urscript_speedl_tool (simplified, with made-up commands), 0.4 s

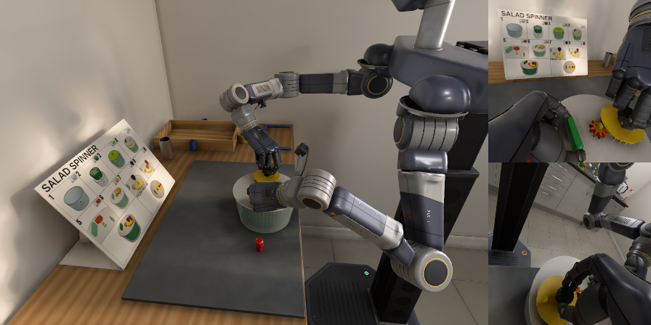R 60 472 750, 0 100 1, 76 0 -65, 24, tips 14 27 124, 24 66 125, 7 65 125, -10 40 66, -21 39 59. L 48 498 643, 7 73 68, 99 0 -11, 33, tips 15 -13 124, 15 -79 125, 6 -45 63, -10 -43 56, -22 -41 51. Base. Camera 637, -1 51 86, 100 2 0

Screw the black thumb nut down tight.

right: speedl(in_tool([0.000, -0.003, -0.001, 0.00, -0.01, 1.96]), a=5)
right: rq_move(237)
right: set_thumb([0.005, 0.024, -0.009])
right: set_index([-0.001, -0.016, -0.006])
right: set_middle([-0.001, -0.014, -0.004])
right: set_ring([0.000, 0.000, -0.007])
right: set_little([0.001, -0.001, -0.006])
left: speedl(in_tool([0.001, 0.000, 0.000, 0.00, 0.00, 0.00]), a=5)
left: rq_move(207)
left: set_thumb([0.000, 0.000, 0.000])
left: set_index([0.000, 0.000, 0.000])
left: set_middle([0.000, 0.000, 0.000])
left: set_ring([0.000, 0.000, 0.000])
left: set_little([0.000, 0.000, 0.000])
set_base([0.000, 0.000, 0.000])
